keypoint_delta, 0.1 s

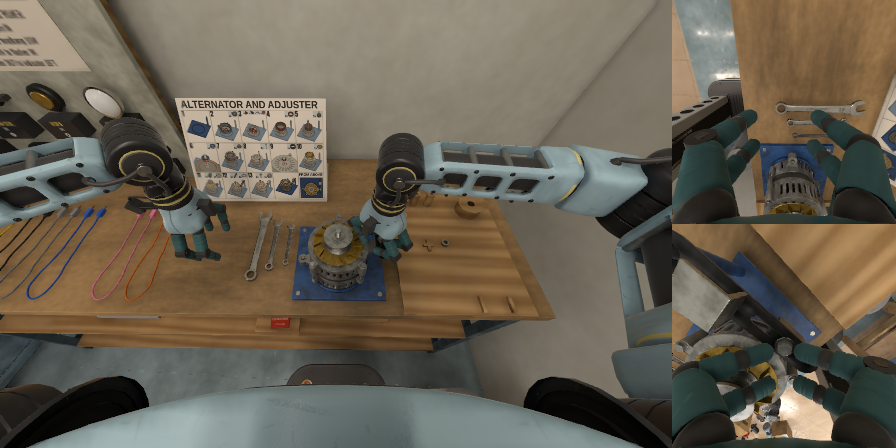R 88 445 261, -2 100 -2, 68 0 -73, 17, tips 19 -17 109, 19 17 109, -19 16 109, -19 -16 109. L -258 414 253, 0 100 0, 1 0 100, 55, tips 19 35 132, 19 -36 131, -19 -35 131, -19 35 131. Base. Head 0 54. Camera 578, 0 81 58, 100 0 0

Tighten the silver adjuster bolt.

R507499495499501477512501516t500500500i500500500m500499500r500500500 L500500500500500496500500505t500501500i500500500m500500500r500500500 B500500500 E500500
